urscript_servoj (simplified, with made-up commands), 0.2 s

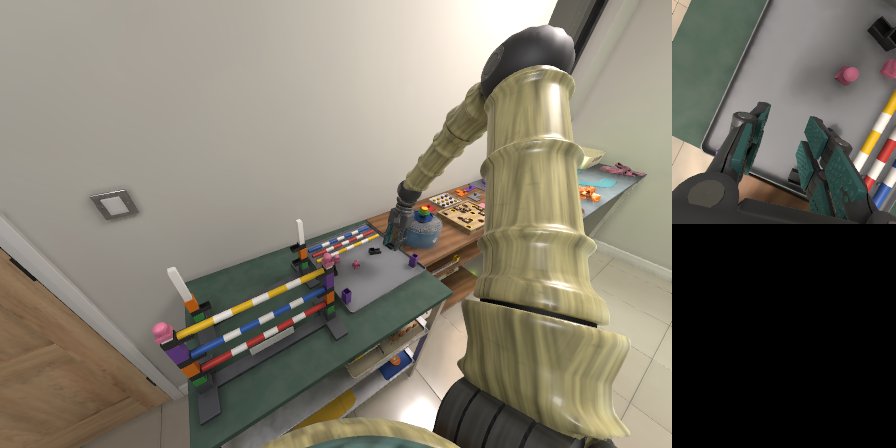R joints 143 35 -21 97 -7 -43 45, 627 -617 143, -3 19 -98, 98 21 1, 41. Torso joints 677. Base. Camera 126 -46 743, 71 -42 -57, -51 -86 0
servoj([2.4895, 0.6106, -0.3712, 1.6958, -0.1140, -0.7512, 0.7819])
rq_move(161)
set_torso([0.677])
set_base([0.000, 0.000, 0.0000])

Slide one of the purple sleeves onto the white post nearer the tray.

servoj([2.4915, 0.6154, -0.4438, 1.7069, -0.1612, -0.6680, 0.7393])
set_base([0.000, 0.000, 0.0002])
